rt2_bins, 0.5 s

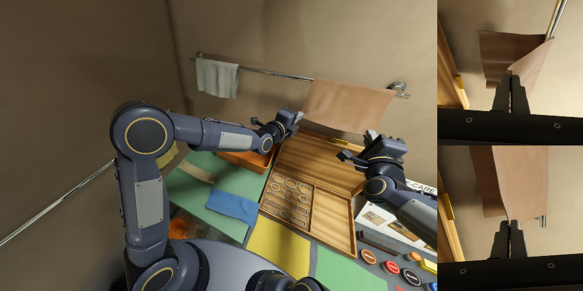R 510 -352 433, 98 -19 1, -1 0 100, 2. L 566 -148 433, 79 -61 1, -1 1 100, 2. Base. Head 15 45. Camera 50 20 736, 68 18 -71, 26 -97 0

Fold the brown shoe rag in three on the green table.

0 93 143 145 138 174 130 248 93 143 144 159 167 128 247 128 128 128 128 128
